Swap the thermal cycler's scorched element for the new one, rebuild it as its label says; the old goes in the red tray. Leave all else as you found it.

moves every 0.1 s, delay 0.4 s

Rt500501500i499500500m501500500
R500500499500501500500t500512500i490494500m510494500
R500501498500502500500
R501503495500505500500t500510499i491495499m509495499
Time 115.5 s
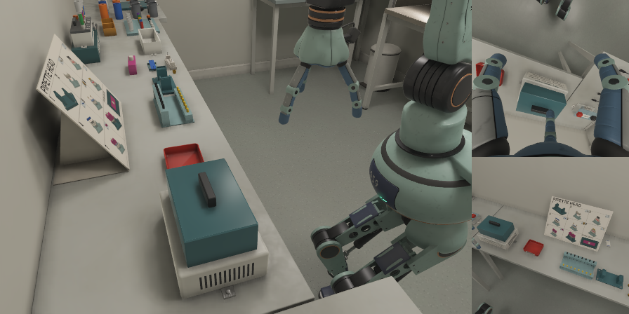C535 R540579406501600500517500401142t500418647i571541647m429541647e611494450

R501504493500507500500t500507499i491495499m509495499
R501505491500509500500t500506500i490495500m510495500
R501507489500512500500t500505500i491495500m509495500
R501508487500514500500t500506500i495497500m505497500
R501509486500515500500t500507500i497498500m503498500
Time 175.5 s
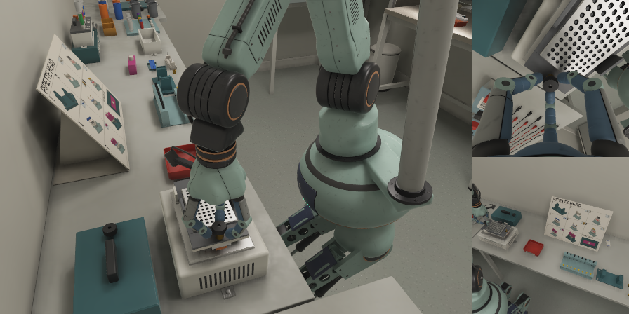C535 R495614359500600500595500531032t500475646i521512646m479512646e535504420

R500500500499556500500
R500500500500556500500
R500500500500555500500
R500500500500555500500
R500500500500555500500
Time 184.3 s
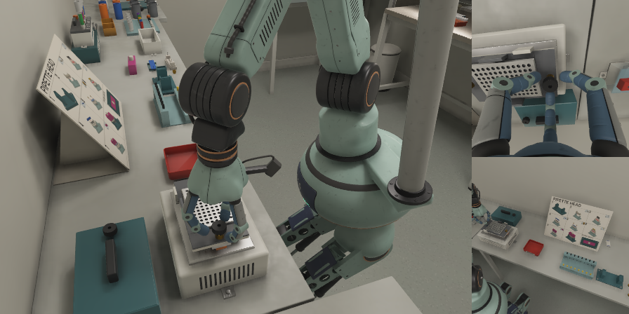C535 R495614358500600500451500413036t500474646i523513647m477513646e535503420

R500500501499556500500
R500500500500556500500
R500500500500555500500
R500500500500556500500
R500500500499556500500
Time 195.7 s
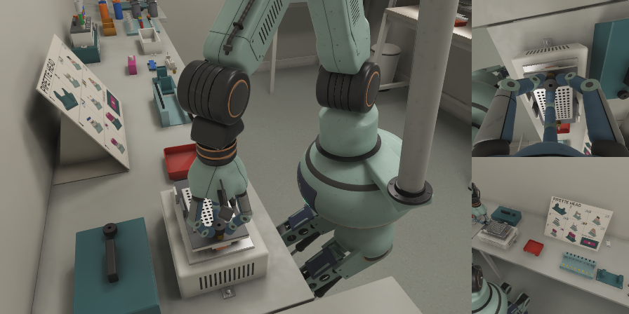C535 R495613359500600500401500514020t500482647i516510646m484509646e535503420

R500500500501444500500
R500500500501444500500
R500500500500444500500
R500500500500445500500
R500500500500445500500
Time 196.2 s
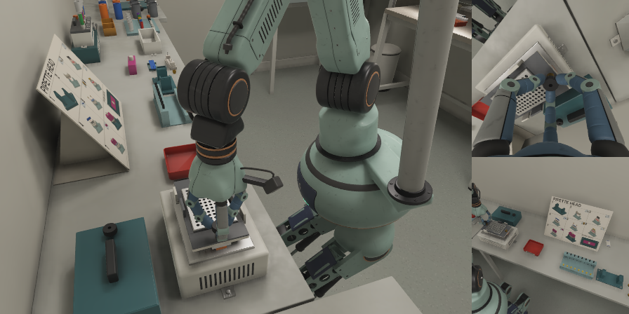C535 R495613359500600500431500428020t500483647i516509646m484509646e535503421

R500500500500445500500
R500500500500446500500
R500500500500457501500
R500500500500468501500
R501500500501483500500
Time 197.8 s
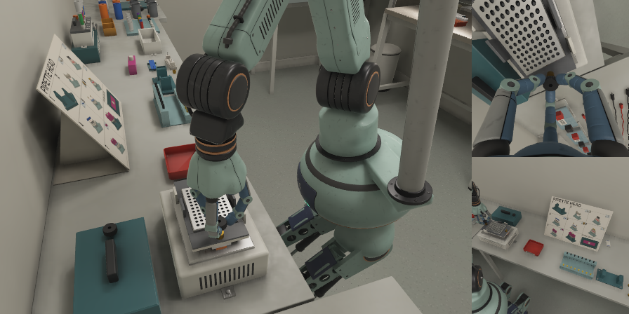C535 R495609359500600500577500436020t500482647i516509646m484509646e536502422

R460507474500491500500
R463508477500491501500
R466511479500491501500
R465515477500491501500
R463518476499492500500
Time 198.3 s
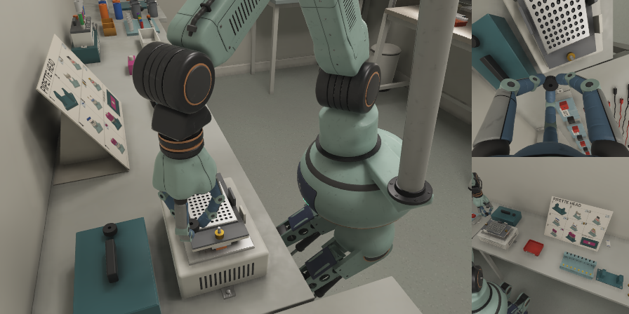C535 R479606349501600500584499446020t500482647i516509646m484509646e526511411

R466522478499493500500
R472526482500493501500
R484527489
R494525496499499501500
R499519499
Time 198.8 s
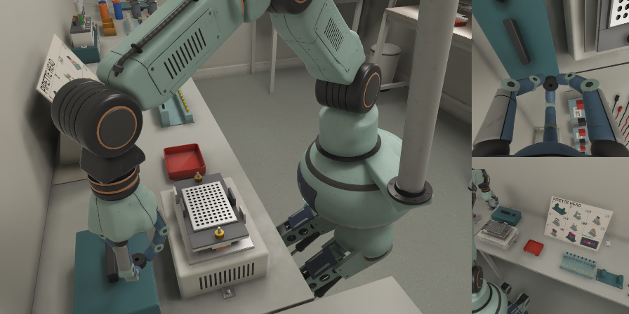C535 R460613336501600500592499461020t500482647i516509646m484509646e513529398

R501512500
R500506500
hold
hold
Rt500506497i494496497m506496497
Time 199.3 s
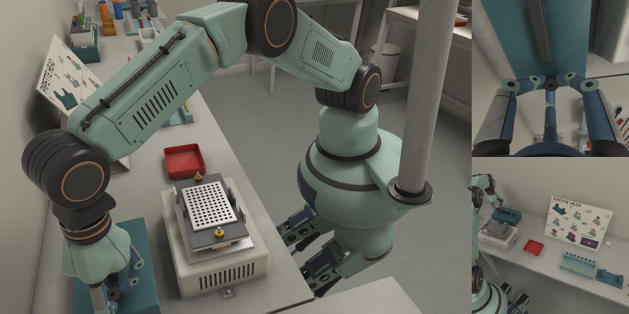C535 R454625332500600500594500465020t500482647i516509646m484509646e510536394

Rt500499500i499500500m500499500
Rt500498500i502501500m498501500
Rt500496500i503502500m497502500
Rt500491500i507503500m493504500
Rt500491500i507503500
Rt500492500i504502500
hold
Rt500499500
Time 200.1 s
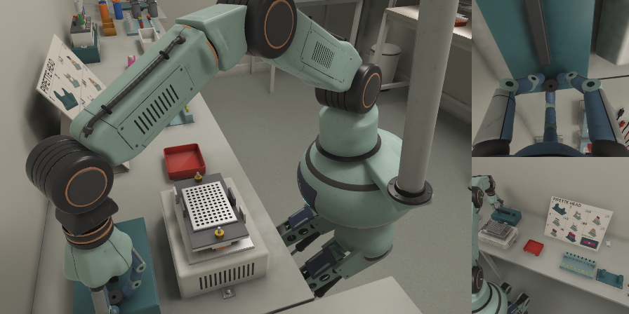C535 R454627332500600500594500465026t500480646i518511646m482511646e509537394

Rt500508498i492496497m508495497
Rt500517494i482489491m519489491
Rt500524489i473484484m528484483
Rt500494503i508505504m492504504
R500498500t500491504i511507505m489506505
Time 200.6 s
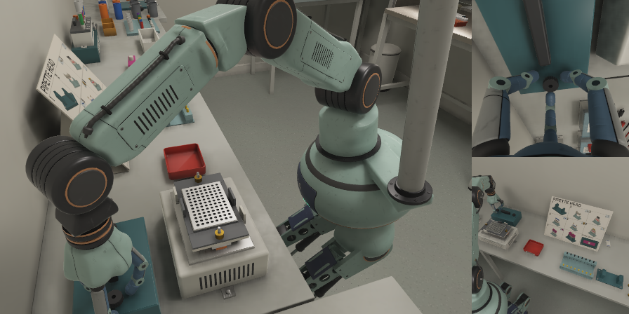C535 R454627332500600500594500465039t500471646i523513646m477514646e509536394

R500492500t500491504i512508505m487507505
R500485500t500496501i505503502m494503502
R501478500t500500499i500499500m500501500
R501475500t500502499i498499499m502499499
R500479501
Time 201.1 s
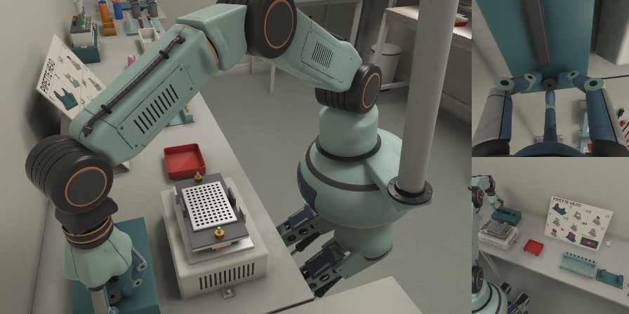C535 R454625332500600500594500465039t500472647i524514647m476514647e510536394

R500486500
R500494500
hold
hold
Rt500498501i501500501m499500501
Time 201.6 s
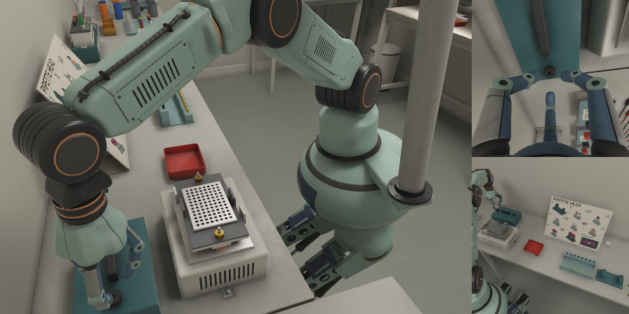C535 R454615332500600499594500465039t500473647i524514647m476514647e511533395

Rt500487504i510506504m490506504
Rt500468505i527515505m473515505
Rt500456501i539523501m461523501
Rt500462496i536521496m464521496
Rt500476494
Rt500489497
Rt500496499i504502498
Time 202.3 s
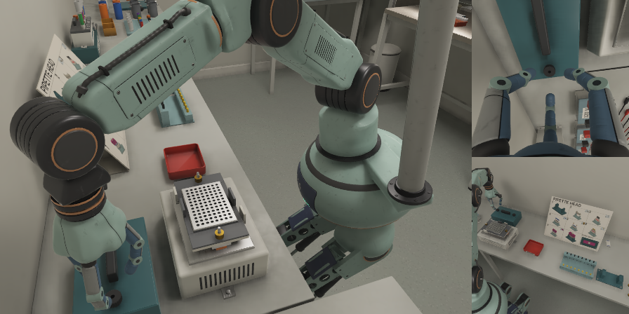C535 R454614332500600500594500465066t500458651i535520651m465520651e511533395

hold
hold
R501498502t500510500i492495500m508496500
R502496504500501500500t500513500i490494500m510494500
R503493507500503500500t500511499i490494499m509495499
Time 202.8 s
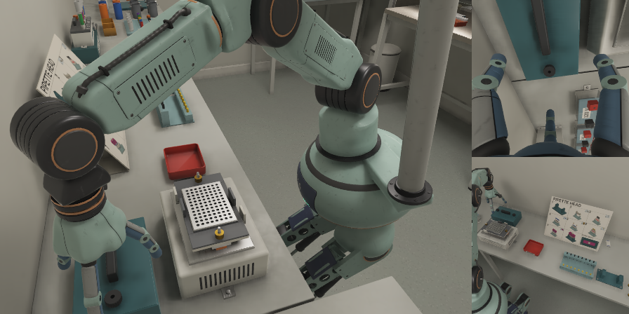C535 R454614332500600500594500465142t500418647i570541647m430541647e511533395

R504491510500505500500t500507499i491495499m508495499
R506489515500506500500t500506500i490494500m509495499
R508488519500507500500t500505500i489494500m510494500
R509490522500508500500t500506500i489494500m510494500
R510492524500509500500t500507500i489494500m511494500
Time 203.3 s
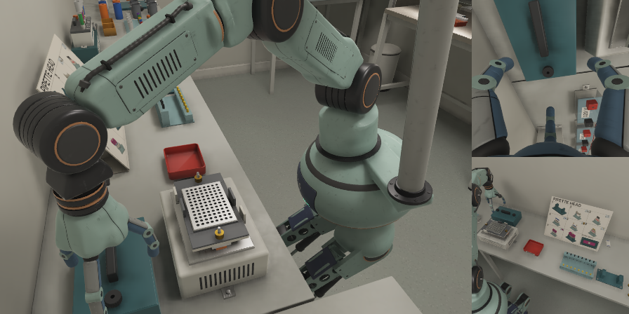C535 R455612335500600500593500463122t500431647i559534647m440535647e513529398

R511495524500510499500t500508500i489494499m510494500
R511497524501510499500t500508500i489494495m510494497
R511499525501510500500t500509500i490494491m510494493
R510500525500510500500t500509500i489493488m511494488
R511500526500510500500t500510497i490494491m511494489
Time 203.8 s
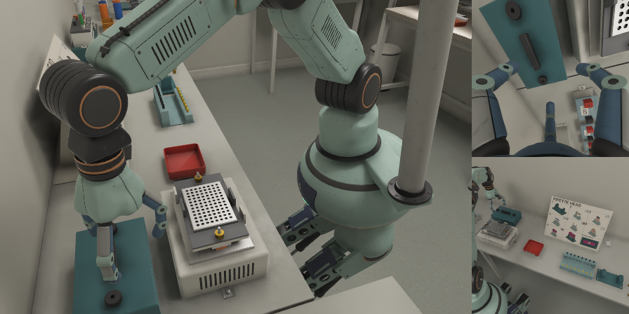C535 R460607346500600499586500449091t500441647i543525646m455526647e518518407

R511499525500510500500t500512492i491494495m510494493
R510499524500510500500t500512489i491495498m509494497
R510500525501510499500t500512489i495497499m505497499
R511500525501510499500t500510494i496498500m505497500
R511500525500510500500t500508497
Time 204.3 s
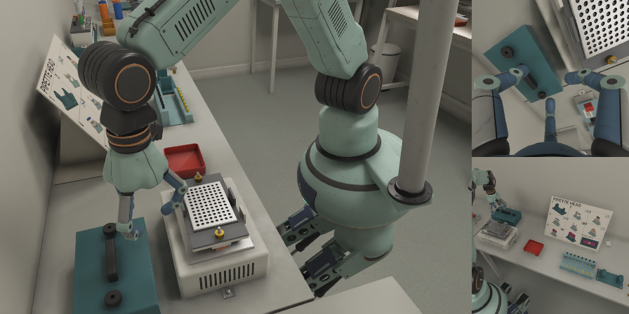C535 R466607359499600499575500434054t500456645i526515633m473516634e524509417

R511499525500510500500t500506499m502499500
R511499525501510500500t500505500
R510500525501510500500t500504500
R510500525500510499500
R511500525500510499500
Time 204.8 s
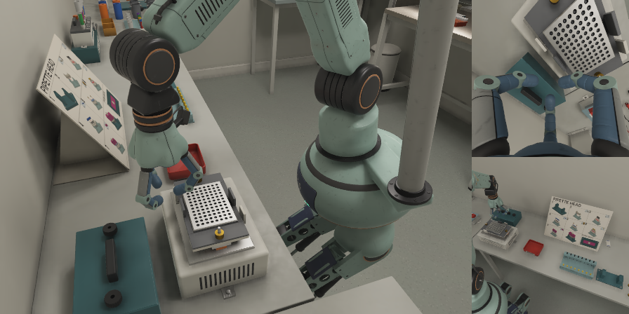C535 R472607373500600499561500421031t500474633i519511633m481511633e531503426

R511501525500509500500
R511503523500509500500
R510504522501509500500
R508507519501508500500
R506510514500506500500
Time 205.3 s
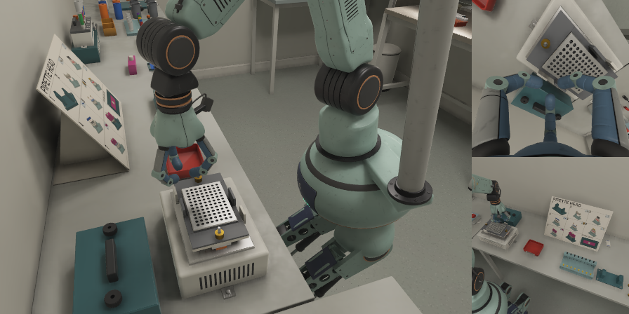C535 R478606387500600499544499410027t500478633i518510633m481511633e538499434

R503512508
R501513503
R500511500
R500507500
R500504500
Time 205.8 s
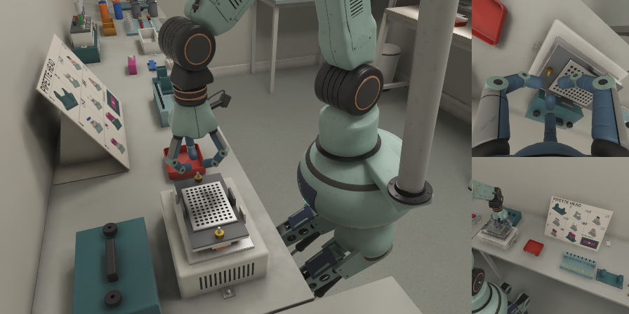C535 R482610397500600499531500405027t500478633i518510633m481511633e541497437

hold
hold
hold
hold
R500507500
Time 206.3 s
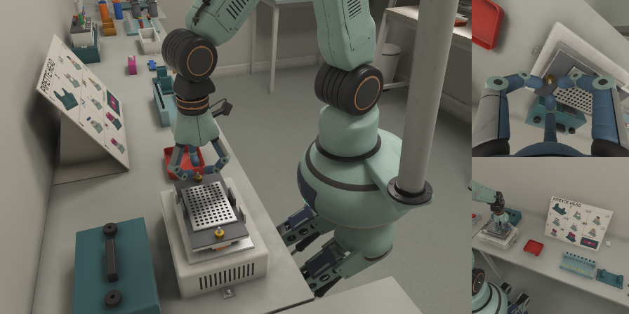C535 R482614397500600500531500405027t500478633i518510633m481511633e539498436

R499515500
R499515500
R500511500
R500506500
hold
hold
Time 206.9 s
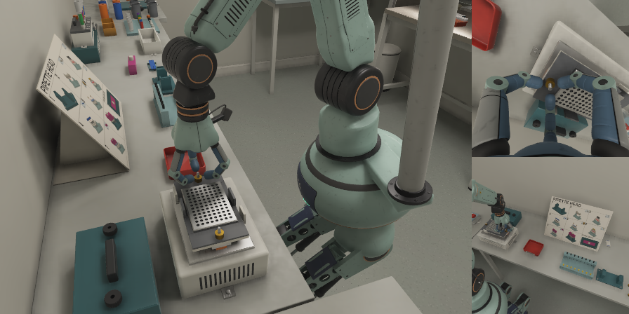C535 R482619397500600500531500405027t500478633i518510633m481511633e537499434

Rt500505500i495497500m505497500
Rt500502500i499500500m501499500
Rt500502499i496498498m504498498
Rt500503498i494497497m506497497
hold
Rt500503499m504498498
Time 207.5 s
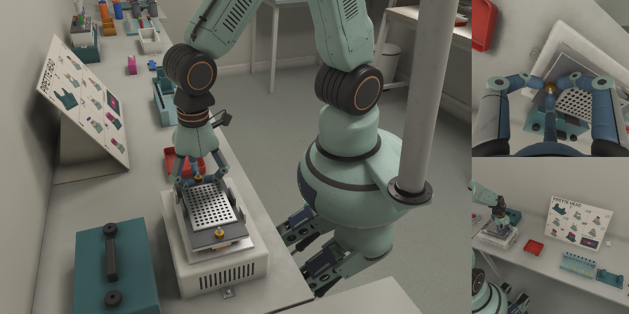C535 R482620397500600500531500405022t500481633i516509633m483509633e536500434

Rt500502500i497498499m503498499
Rt500503500
Rt500503499i496498498m503498499
hold
Rt500501499i498499499m502499499
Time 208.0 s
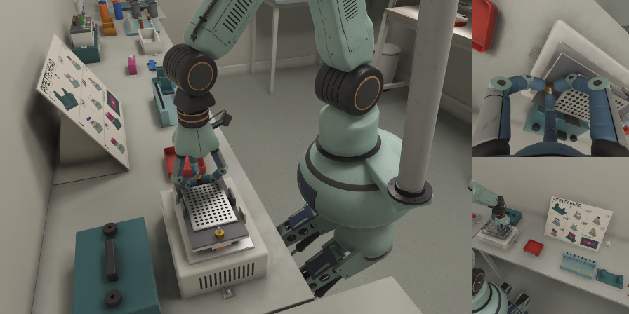C535 R482621397500600500531500405013t500484631i512507631m488507630e536500434

hold
hold
R500492500
R500484500
R500479501
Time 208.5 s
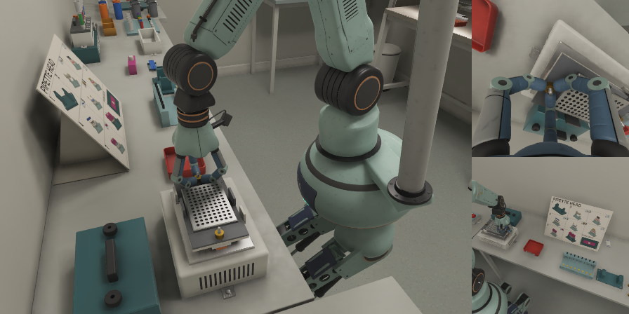C535 R482621397500600500531500405013t500485631i512507631m488507631e536500434

R500478503
R500481511
R501486521
R501495527
R500504530501500499500
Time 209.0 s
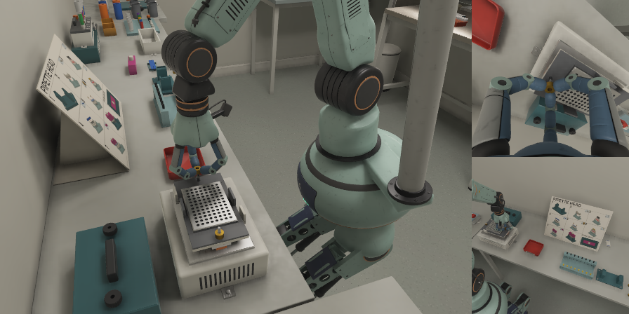C535 R482614398499600500531500405013t500484631i512507631m488507631e539498436

R499512537
R500517544
R500519549
R500520551500499500500i497498498
R500520551t500502499m503499498
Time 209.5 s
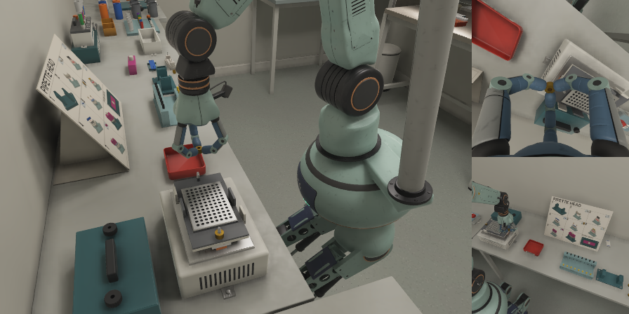C535 R482611413501600500531500405013t500484631i512507631m488507631e545496441

R500520551501499501500i496498498
R500520551
R500520552
R500521552501499500500i497498498
R499521551
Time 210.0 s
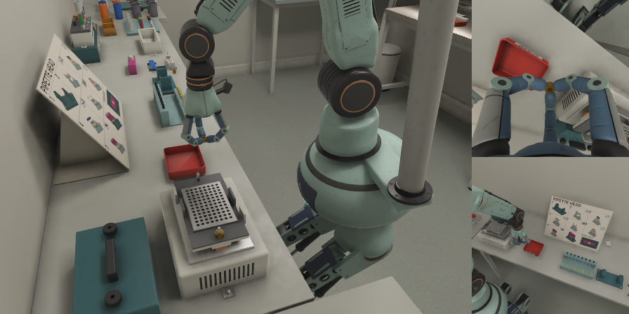C535 R482622441500600499532499405013t500484631i512507631m488507631e543497443

R499523550
R500526545
R500529532
R499529516
R499523506
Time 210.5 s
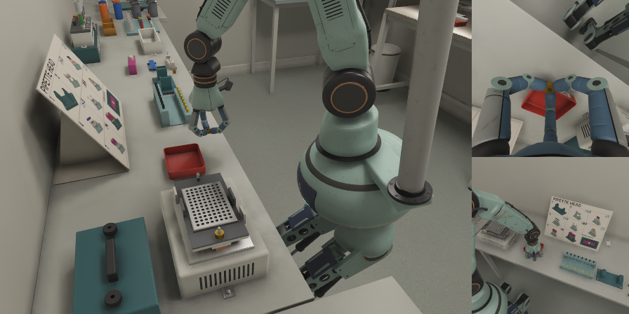C535 R482634468500600499533499406012t500484631i511507631m488507631e531501450

R500515502
R500507500
hold
hold
hold
